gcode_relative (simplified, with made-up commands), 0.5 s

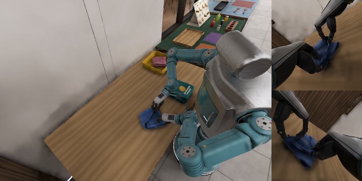R 435 -90 849, 24 26 -93, 83 44 34, 0, tips 16 36 125, 24 51 126, 3 50 126. L 395 5 840, 19 -18 -97, -93 28 -23, 32, tips 15 -24 124, 21 -70 125, 4 -71 125. Base. Camera 548 473 1719, 3 -66 -75, -100 4 -7

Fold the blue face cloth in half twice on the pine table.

T2 G91 G1 X-22.7 Y0.6 Z0.7 A1.9 B6.1 C-2.4 S29.1
T2 M100 (thumb) 0.2 -1.3 0.1
